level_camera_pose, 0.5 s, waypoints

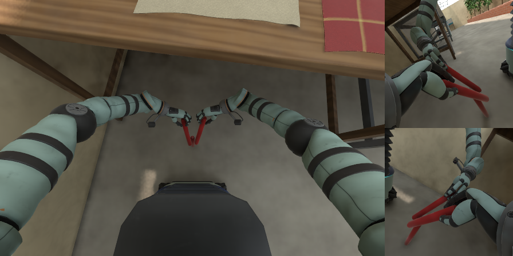R 52 701 190, -31 89 -34, -95 -28 13, 16, tips 12 25 104, 18 53 105, 3 54 105. L -38 703 180, 27 89 -36, -96 23 -17, 14, tips 12 -25 104, 17 -49 105, 2 -54 105. Base. Head 0 46. Camera 1014, 0 97 23, 100 0 0
R513675298469589466405472513016t500500500i500500500m500500500 L490676295527589464404523483014t500500500i500500500m500500500 B500500500 E500500

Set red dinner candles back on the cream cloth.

R513675296469589466405472513001t501516495i499489496m500493497 L490676294527589464404523483000t499488497i500503499m502511495
